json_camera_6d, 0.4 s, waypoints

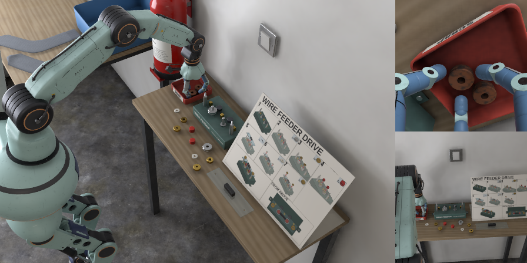R -21 -164 1970, 0 68 73, 46 -65 60, 44, tips 0 -29 147, 25 15 146, -28 16 147. Base. Camera 1361, 1 -68 -73
{"arm": {"position": [-0.021, -0.164, 1.970], "rotation": [-0.886, -0.341, 0.315, 0.464, -0.647, 0.605], "gripper": 0.044, "thumb": [0.000, -0.029, 0.147], "index": [0.025, 0.015, 0.146], "middle": [-0.028, 0.016, 0.147]}, "base": [0.000, 0.000, 0.000]}

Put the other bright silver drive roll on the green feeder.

{"arm": {"position": [-0.044, -0.157, 1.914], "rotation": [-0.882, -0.343, 0.322, 0.471, -0.643, 0.604], "gripper": 0.043, "thumb": [0.000, -0.029, 0.147], "index": [0.025, 0.015, 0.146], "middle": [-0.027, 0.016, 0.147]}, "base": [-0.001, 0.000, 0.000]}
